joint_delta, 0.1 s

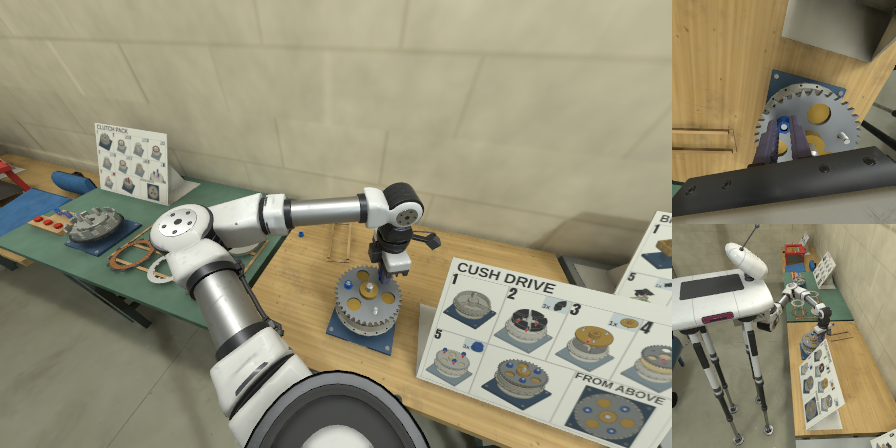R joints -48 97 82 131 80 91 -4, 579 -115 989, 0 -1 -100, -99 -17 0, 16. Torso joints 669. Base. Camera 253 1 1466, 73 1 -68, 1 -100 0

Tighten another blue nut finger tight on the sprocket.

R503477495500513521782484 B500500500
